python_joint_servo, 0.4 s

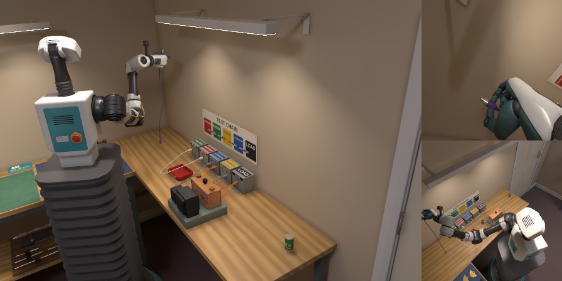R joints 57 3 92 -36 -72 123, 647 -356 654, 100 -1 6, 0 -97 -26, 3, tips 18 33 106, 18 58 108, 7 46 62, -10 43 55, -22 42 50. Torso joints 458. Base. Camera -1395 -555 997, 91 -2 -41, -5 -100 -6
arm.servo_j([0.988, 0.045, 1.613, -0.631, -1.248, 2.149])
arm.gripper.move(0.003)
arm.move_thumb(0.018, 0.033, 0.106)
arm.move_index(0.018, 0.058, 0.108)
arm.move_middle(0.007, 0.046, 0.062)
arm.move_ring(-0.010, 0.043, 0.055)
arm.move_little(-0.022, 0.042, 0.050)
torso.move(0.458)
base.move(0.000, 0.000, 0.000)

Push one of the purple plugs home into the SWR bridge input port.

arm.servo_j([0.782, 0.027, 1.809, -0.660, -1.416, 2.154])
arm.gripper.move(0.000)
arm.move_thumb(0.020, 0.045, 0.100)
arm.move_index(0.021, 0.045, 0.100)
arm.move_middle(0.007, 0.046, 0.063)
arm.move_ring(-0.010, 0.044, 0.055)
arm.move_little(-0.022, 0.042, 0.051)
